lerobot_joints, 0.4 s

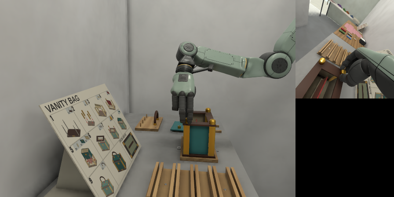R joints -8 27 77 36 -95 -71, 626 198 155, 0 0 -100, 8 100 0, 12, tips 19 40 148, 31 72 150, 8 72 149, -13 49 71. Torso joints 784. Base. Camera 616 1001 373, 18 -97 -18, -98 -19 -1
{"j1.pos": -7.7, "j2.pos": 27.5, "j3.pos": 77.2, "j4.pos": 35.9, "j5.pos": -94.6, "j6.pos": -71.4, "grip.pos": 11, "thumb_x.pos": 19.4, "thumb_y.pos": 40.2, "thumb_z.pos": 148.1, "index_x.pos": 31.0, "index_y.pos": 71.7, "index_z.pos": 150.2, "middle_x.pos": 8.1, "middle_y.pos": 71.7, "middle_z.pos": 149.1, "ring_x.pos": -13.3, "ring_y.pos": 49.4, "ring_z.pos": 70.6, "t1.pos": 783.7, "forward.pos": 0.0, "left.pos": 0.0, "turn_left.pos": 0.0}

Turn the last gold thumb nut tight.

{"j1.pos": -10.8, "j2.pos": 17.5, "j3.pos": 92.7, "j4.pos": 22.9, "j5.pos": -80.8, "j6.pos": -37.1, "grip.pos": 0, "thumb_x.pos": 21.3, "thumb_y.pos": 54.1, "thumb_z.pos": 143.9, "index_x.pos": 29.4, "index_y.pos": 63.4, "index_z.pos": 147.7, "middle_x.pos": 8.0, "middle_y.pos": 65.5, "middle_z.pos": 146.8, "ring_x.pos": -13.3, "ring_y.pos": 51.3, "ring_z.pos": 67.7, "t1.pos": 783.8, "forward.pos": 0.1, "left.pos": 0.0, "turn_left.pos": 0.0}
